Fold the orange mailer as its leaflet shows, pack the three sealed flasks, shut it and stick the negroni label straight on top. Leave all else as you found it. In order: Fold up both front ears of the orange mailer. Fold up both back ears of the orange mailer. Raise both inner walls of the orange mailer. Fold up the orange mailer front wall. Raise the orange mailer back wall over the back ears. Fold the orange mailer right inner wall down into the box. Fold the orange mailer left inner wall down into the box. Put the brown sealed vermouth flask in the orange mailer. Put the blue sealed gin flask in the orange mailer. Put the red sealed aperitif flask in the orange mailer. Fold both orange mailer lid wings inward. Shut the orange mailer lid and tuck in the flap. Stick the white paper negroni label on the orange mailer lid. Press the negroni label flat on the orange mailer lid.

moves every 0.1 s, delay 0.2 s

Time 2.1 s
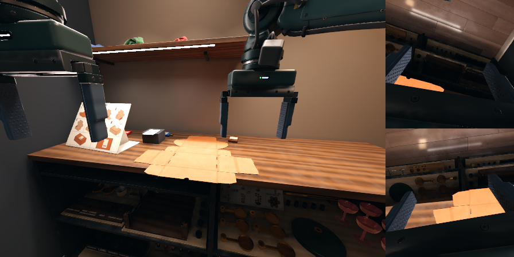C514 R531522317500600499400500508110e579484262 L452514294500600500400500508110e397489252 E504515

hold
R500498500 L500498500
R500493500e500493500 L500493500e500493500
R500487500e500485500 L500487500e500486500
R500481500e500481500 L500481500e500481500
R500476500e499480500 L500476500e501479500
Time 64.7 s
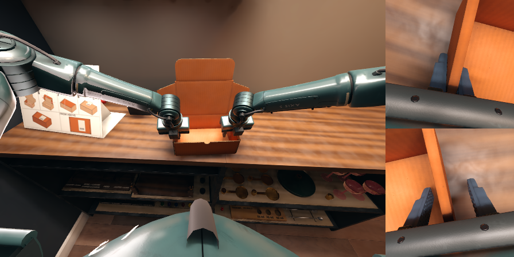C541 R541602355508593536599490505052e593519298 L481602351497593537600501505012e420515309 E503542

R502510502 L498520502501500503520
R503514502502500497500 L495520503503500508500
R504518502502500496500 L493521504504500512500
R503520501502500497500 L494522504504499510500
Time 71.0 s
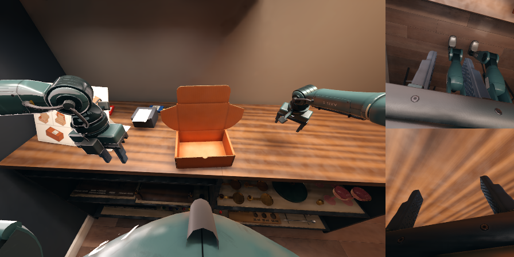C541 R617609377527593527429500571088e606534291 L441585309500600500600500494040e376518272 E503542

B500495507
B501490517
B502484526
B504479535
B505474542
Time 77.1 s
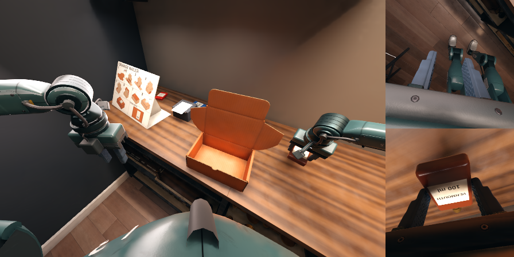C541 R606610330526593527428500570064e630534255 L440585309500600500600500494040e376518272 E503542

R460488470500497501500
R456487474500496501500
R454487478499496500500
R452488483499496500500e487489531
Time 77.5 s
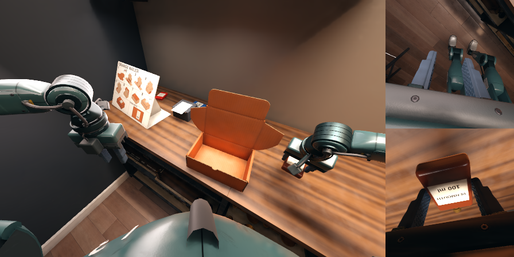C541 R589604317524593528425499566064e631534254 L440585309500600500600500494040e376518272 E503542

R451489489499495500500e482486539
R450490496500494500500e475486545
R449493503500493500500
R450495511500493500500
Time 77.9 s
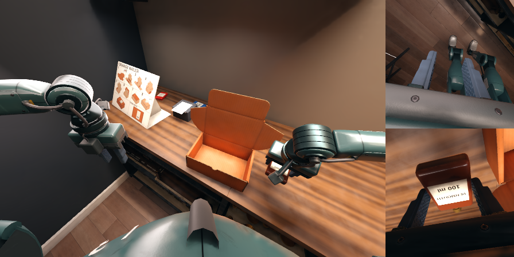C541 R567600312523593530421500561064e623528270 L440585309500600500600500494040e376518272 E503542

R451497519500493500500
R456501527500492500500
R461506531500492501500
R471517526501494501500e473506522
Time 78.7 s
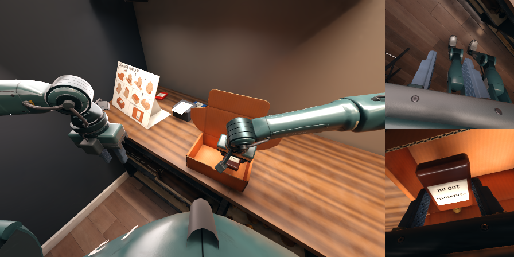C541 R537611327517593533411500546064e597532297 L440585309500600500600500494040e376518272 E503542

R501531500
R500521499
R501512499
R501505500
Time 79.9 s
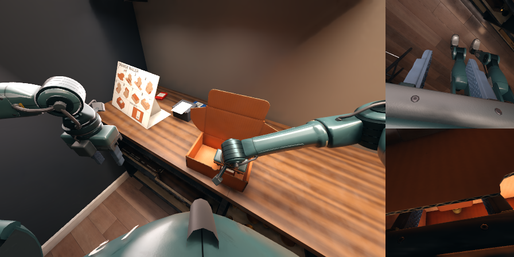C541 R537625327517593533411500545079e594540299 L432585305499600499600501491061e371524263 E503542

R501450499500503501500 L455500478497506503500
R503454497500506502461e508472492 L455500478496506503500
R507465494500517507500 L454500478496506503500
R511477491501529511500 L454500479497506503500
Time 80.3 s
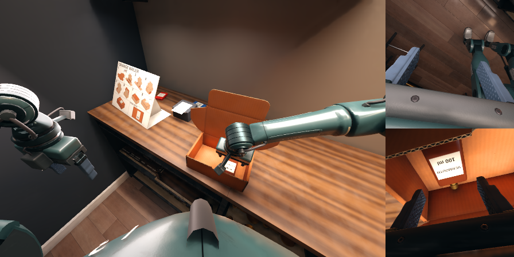C541 R538606327517593533413499549077e598529296 L413585295496600494598503482088e365540243 E503542

R514486489501536513500 L455500479497506503500e504519461
R515490488501539514500 L454500478496506503500e505507462
R515492488501539514500 L454500477496506502500e506499462
R515493487500540513500 L455500479496505502500e506493465
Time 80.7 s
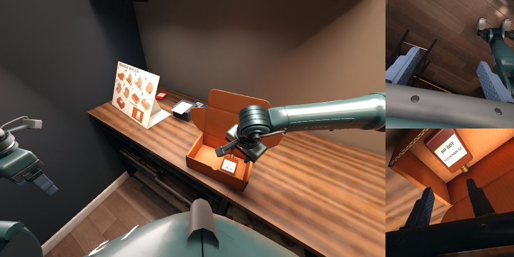C541 R544597322514596525457483589040e607528289 L390585284492599489596505472088e366549225 E503542

R515493487499540512500 L462499483496504503500e505491476
R515492488499540511500 L472499488497504502500e504492484
R515493488499541510500 L485500493e502494489
R515492488499541509500
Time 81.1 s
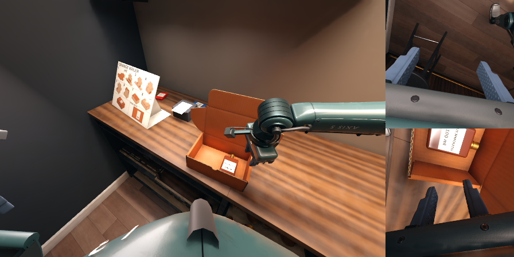C541 R550594317510598518511481598040e615530282 L377586277489598485594505466088e369547213 E503542

R515492488498541508500e514499482
R515491488498541508500e513496481
R515492488498541507500
R515492488497541506500
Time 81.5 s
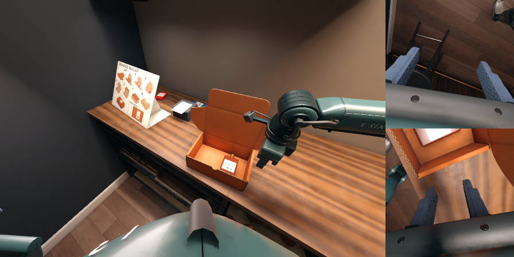C541 R557590311506599510568488572040e621530273 L376585277489598485594505465088e369545212 E503542

R515492488496541505500
R514492488496540505500
R512494490497534504500
R508495492498525503500
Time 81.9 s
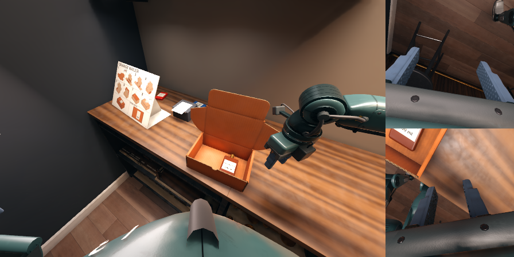C541 R563587306502600503598498519040e626531265 L376585277489598484594505465088e369545212 E503542

R504497496498513501500
R501499499499504500500
hold
hold
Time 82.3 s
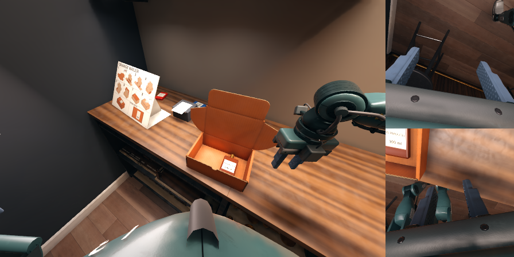C541 R565585304500600500600500495040e628531261 L376585277489598484594505465088e369545212 E503542

hold
B500502496
B499504490
B498507484
R500500500 B498509477
B498512470
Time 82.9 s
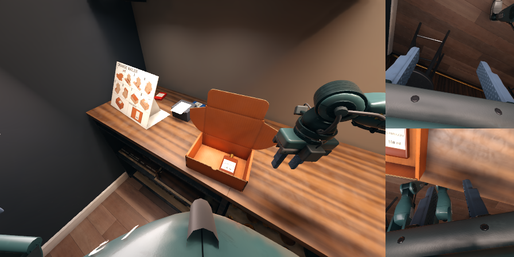C541 R565585304500600500600500495040e628531260 L376585277489598484594505465088e368545213 E503542

B497515464
B496517459
B496519453
B496522447
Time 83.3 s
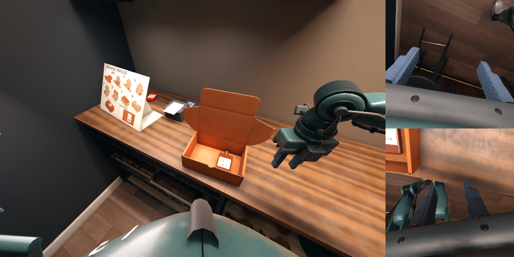C541 R565585304500600500600500495040e627531259 L376585277489598484594505465088e368545214 E503542

B496524441
B496526437
B496527433
B495529429
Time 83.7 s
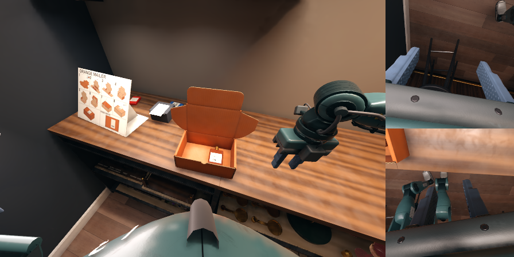C541 R565585304500600500600500495040e627531258 L376585277489598484594505465088e367545215 E503542

B495530426
B495532423
B495533421
B495533419
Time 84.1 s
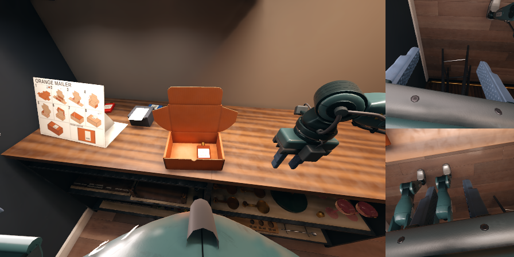C541 R565585304500600500600500495040e628531261 L376585277489598484594505465088e369545212 E503542

B495533418
B495534417
B495535416
B495534417
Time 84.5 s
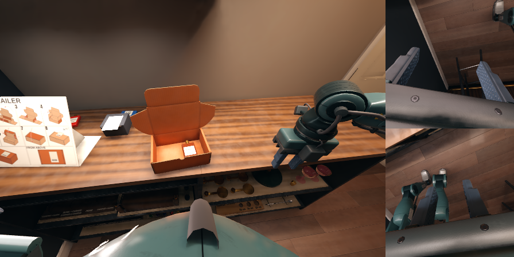C541 R565585304500600500600500495040e627531257 L376585277489598484594505465088e366545216 E503542

B494533418
B494533420
B495532421
B496531424
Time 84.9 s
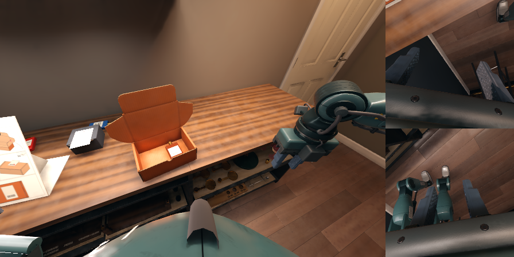C541 R565585304500600500600500495040e627531257 L376585277489598484594505465088e367545216 E503542

B495530427
B495528431
B495527435
B496525440
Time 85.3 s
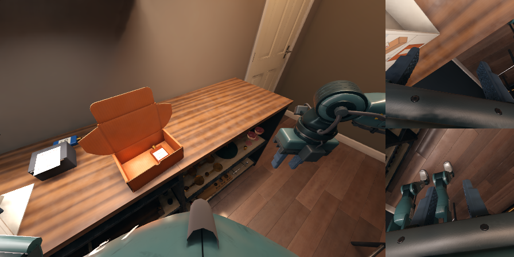C541 R565585304500600500600500495040e627531257 L376585277489598484594505465088e367544215 E503542

B496523444
B496520449
B497518455
B497516461
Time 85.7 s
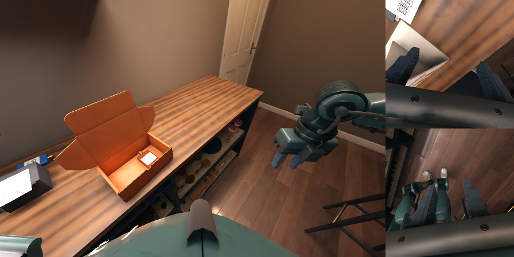C541 R565585304500600500600500495040e628531259 L376585277489598484594505465088e368545214 E503542

B497514467
B498511473
B498508480
B499505487
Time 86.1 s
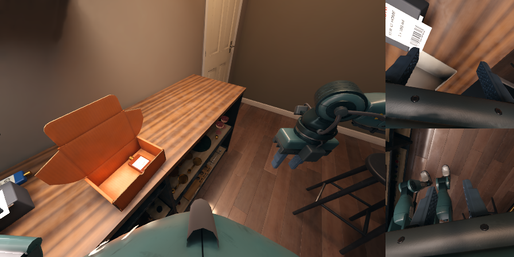C541 R565585304500600500600500495040e628531260 L376585277489598484594505465088e368545213 E503542

B499503493
hold
hold
hold
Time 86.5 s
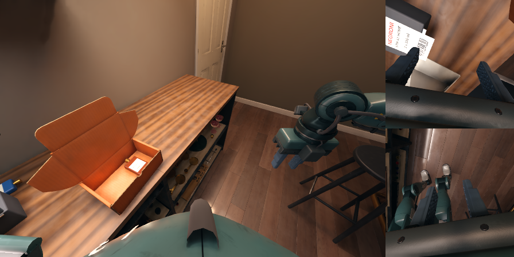C541 R565585304500600500600500495040e628531261 L376585277489598484594505465088e369545212 E503542

hold
hold
L480501507496506501500e496486508
L461503514492512503500e492476520
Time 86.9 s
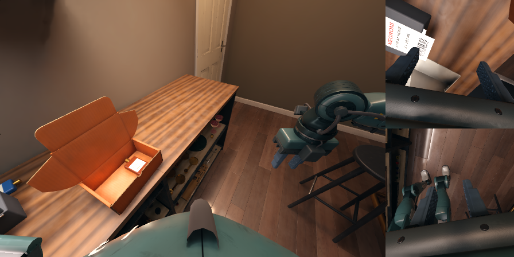C541 R565585304500600500600500495040e628531261 L376585277489598484594505465088e369545212 E503542

L454506518491512503500e494479525
L454508518492511502500e495487525
L455512517494508502500e495496524
L456516516496506502500
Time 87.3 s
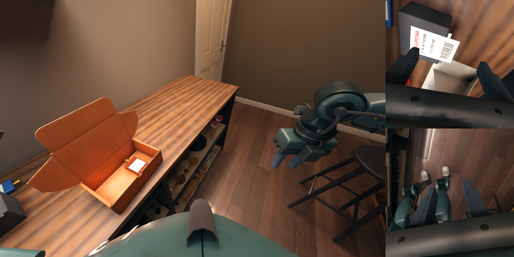C541 R565586304500600500600500495040e628531261 L357588283483595475586502450088e366536222 E503542

L457519517498504501500
L458522516498503501500
L459522516
L459523516499502501500
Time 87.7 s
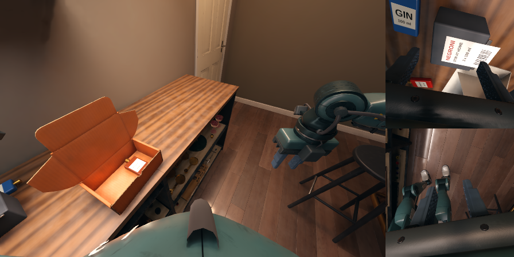C541 R565585304500600500600500495040e628531261 L339596290480594471583500444088e365537233 E503542

L459523517499502501500
L461523516
L467519513500501501500
L476514510500501501500
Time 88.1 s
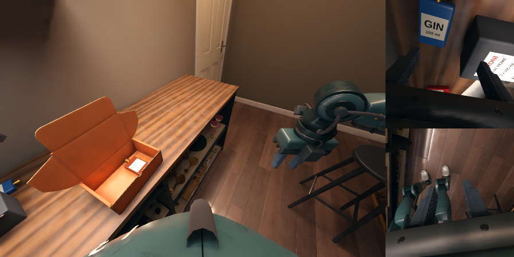C541 R565585304500600500600500495040e628531261 L321606297479593470582499443088e365540247 E503542

L487507505500501501500
L495502502
hold
L500500500
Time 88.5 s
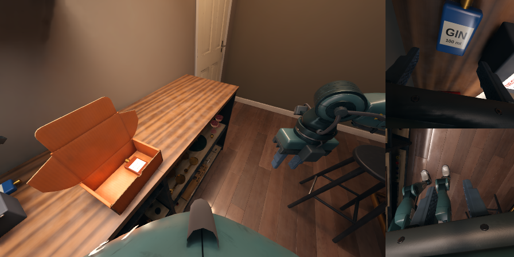C541 R565585304500600500600500495040e628531261 L315609299478593469581500442088e367542255 E503542

L501502500
L503513499500501500500
L505526499
L504532500
L501530500
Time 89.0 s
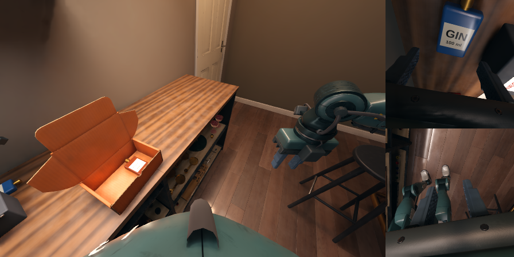C541 R565585304500600500600500495040e628531261 L315613299478593470581500441088e367543255 E503542

L500522500
L501514500
L500506500
hold
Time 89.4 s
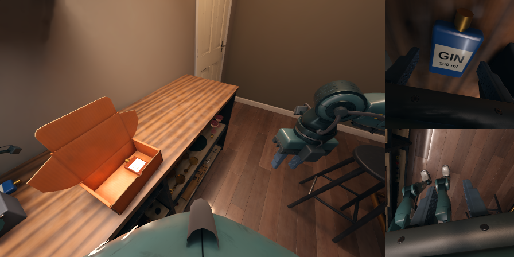C541 R565585304500600500600500495040e628531261 L316625299478593470581500441088e368546258 E503542

L500500500
L500500500500500500472
hold
hold
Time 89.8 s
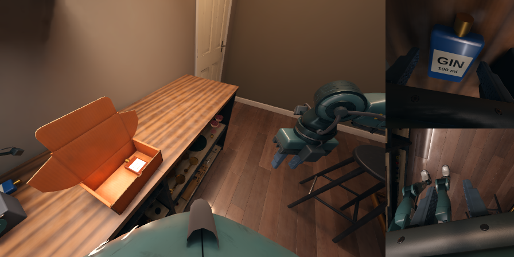C541 R565585304500600500600500495040e628531261 L316626299478593470580500441083e368547258 E503542

hold
hold
hold
hold
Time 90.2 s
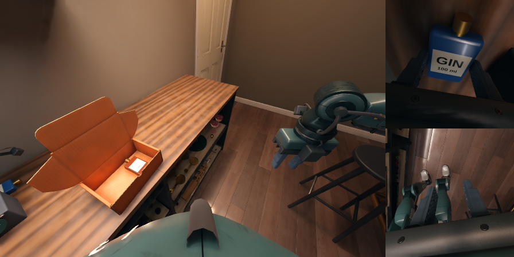C541 R565585304500600500600500495040e628531261 L316626299478593470580500441064e368547258 E503542

L500499500500500500496
L500497500
L500488500
L500476500
L500463500
L500457499
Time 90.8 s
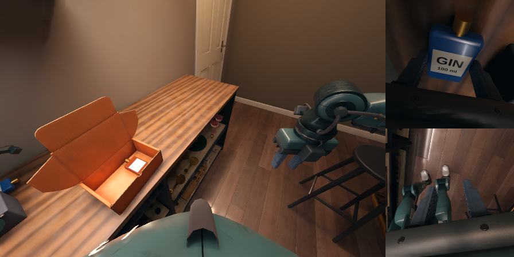C541 R565585304500600500600500495040e628531261 L316620299478593470580500441064e367545256 E503542

L500471499
L500490500
hold
hold
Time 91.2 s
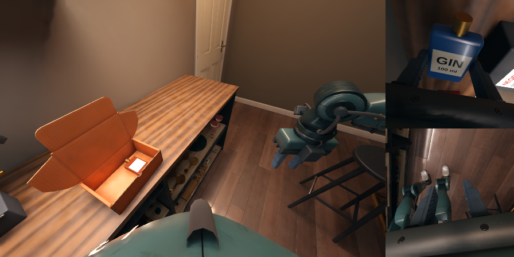C541 R565585304500600500600500495040e628531261 L316608299478593470581500441064e366542253 E503542

hold
hold
L517492510501505499500
L533483519501510498500
L540479522501511499500
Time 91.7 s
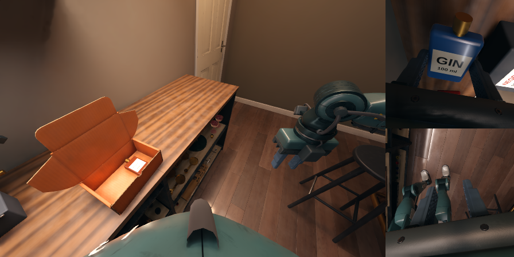C541 R565585304500600500600500495040e628531261 L319607301478593471579500438064e366541252 E503542

L539480522501511499500
L539481522501511498500
L539480523501511498500
L539480522500511498500
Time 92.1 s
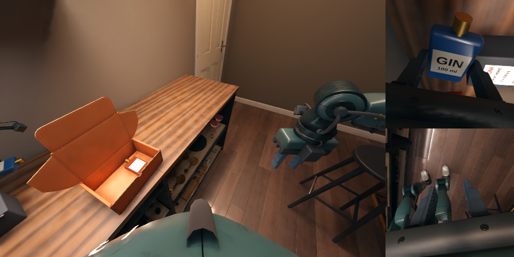C541 R565585304500600500600500495040e628531261 L336599311475594477567500426064e366540250 E503542

L539481522500511499500
L539481522501511499500
Re499500500 L538481522501511499500e504496516
L531484518501509499500e504495515
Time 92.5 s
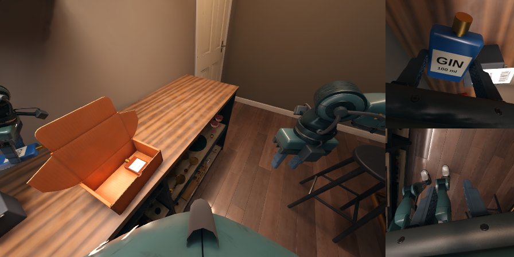C541 R565585304500600500600500495040e628531261 L355589322473595483551499414064e367540255 E503542

L523488513500507500500
L512494507
hold
hold
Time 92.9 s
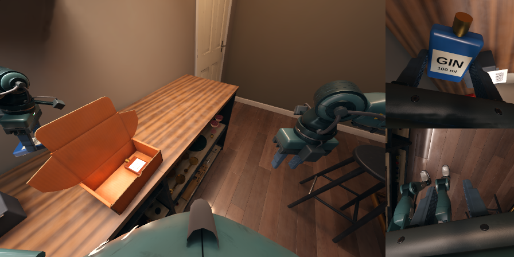C541 R565585304500600500600500495040e628531261 L364585327471595485544499410064e368538261 E503542

hold
hold
B494502498
B485507494
B474512489
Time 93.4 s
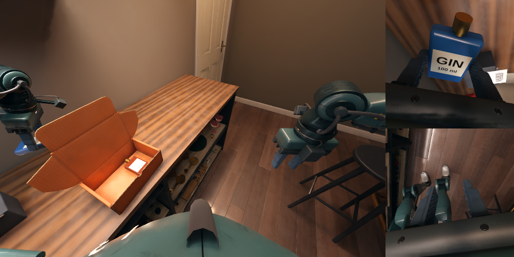C541 R565585304500600500600500495040e628531260 L363585327472595485544499410064e368538260 E503542

B464516485
B455520482
B449524479
B445526477
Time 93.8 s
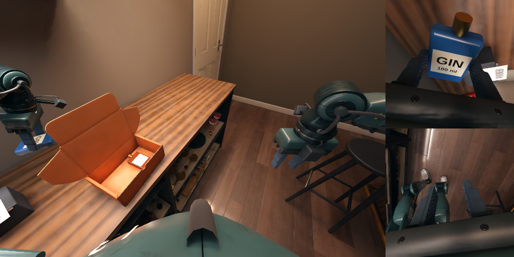C541 R565585304500600500600500495040e627531257 L363585327472595485544499410064e367538259 E503542

B442527476
B442527476
B444526477
B448524478
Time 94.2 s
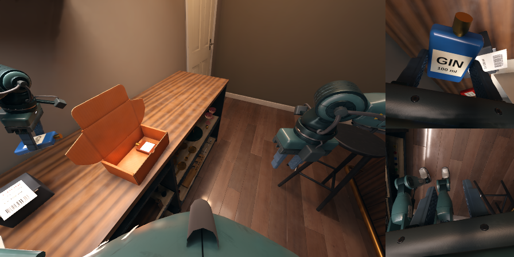C541 R565585304500600500600500495040e627531257 L363585327472595485544499410064e367538259 E503542

B453521480
B460517484
B470513488
L501500501 B480509491
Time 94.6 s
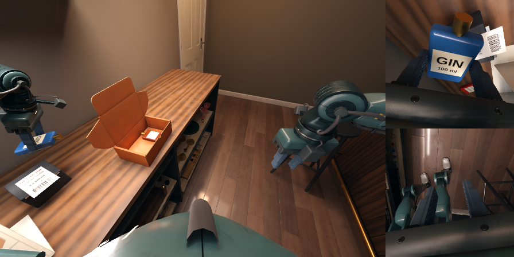C541 R565585304500600500600500495040e627531259 L363585327472595485544499410064e368538260 E503542

B491505496
hold
hold
hold
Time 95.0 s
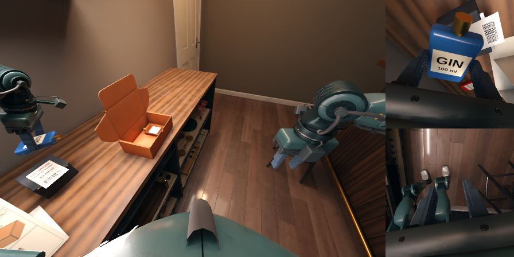C541 R565585304500600500600500495040e628531262 L363585327472595486544500410064e368538261 E503542

hold
hold
hold
L521500491500505500500
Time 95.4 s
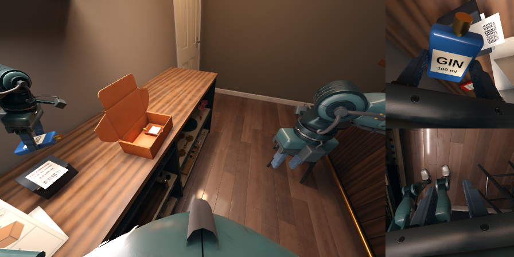C541 R565585304500600500600500495040e628531261 L363585327472595485544499410064e368538261 E503542

L543501482500511500500
L551500480501513500500
L552500482500512500500
L553501484500512500500
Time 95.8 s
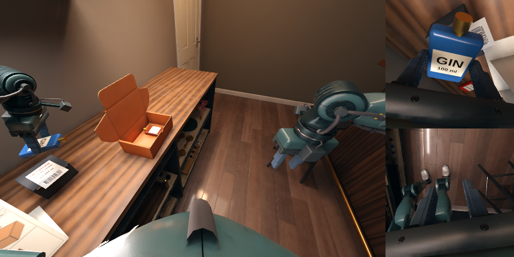C541 R565585304500600500600500495040e628531261 L375585322470595489534500406064e367539257 E503542

L554502487500513500500
L554501491500513500500
L554502495499513501500
L554503501499513501500e516500539
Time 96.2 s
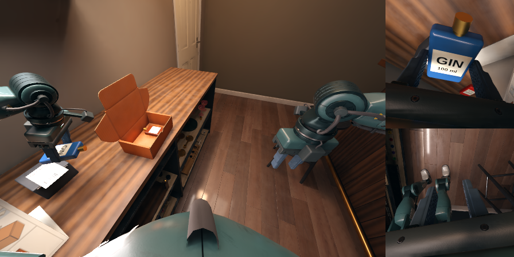C541 R565585304500600500600500495040e628531261 L401586316468595497513501401064e369539262 E503542

L553505508500513501500e520500542
L550507517500513501500e527498546
Re500501500 L546509526500512501500e531491545
L537510537500511501500e531488539
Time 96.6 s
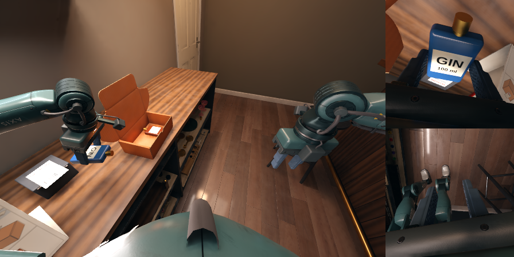C541 R565585304500600500600500495040e628531261 L421588318466594502496501400064e378539280 E503542

L528512544500510501500e532495534
L517513549500508501500
L508514552501506501500
L502514553501504500500
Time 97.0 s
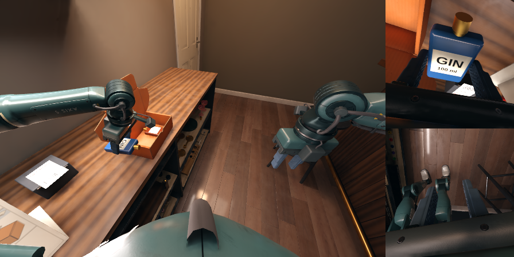C541 R565585304500600500600500495040e628531261 L436592335464593507480500402064e392537296 E503542

L498516552501503500500
L496524543501502500500
L495532530500502500500
L496539516500501500500
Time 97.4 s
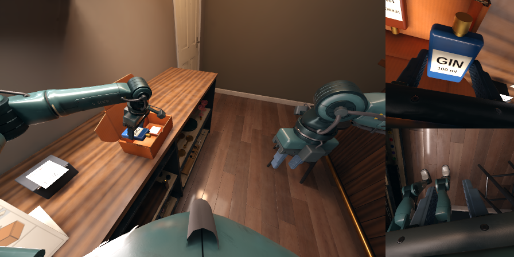C541 R565585304500600500600500495040e628531261 L437600357464593509475500403064e402541303 E503542

L497542505
L498540500
L499534500
L500523500
